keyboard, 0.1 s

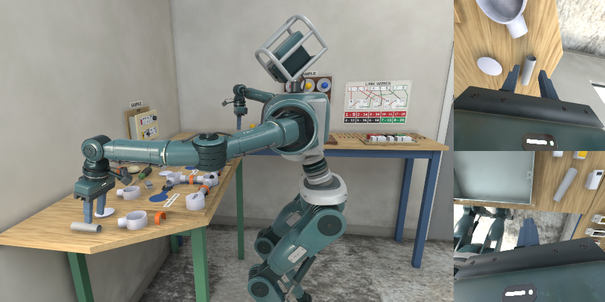R 58 275 1507, -5 100 -1, -10 1 99, 0. L -399 370 704, -23 97 6, -24 0 -97, 39. Base. Camera 1277, -1 26 96, 100 4 0

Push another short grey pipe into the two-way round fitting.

L> f11
